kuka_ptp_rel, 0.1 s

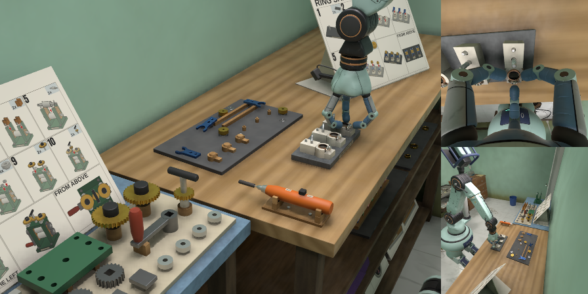R joints 3 15 127 1 28 121, 356 -17 35, 0 0 -100, -55 -83 0, 28, tips 0 -23 132, 18 10 132, -19 11 132. Torso joints 225. Base. Camera -14 1125 584, 48 -75 -46, -85 -53 -2

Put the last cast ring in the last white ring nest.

PTP_REL {A1 0.00, A2 -0.62, A3 -0.02, A4 -0.01, A5 0.63, A6 0.02}
GRIP(29.8)
SET_index({index_x 1.0, index_y 0.3, index_z 0.6})
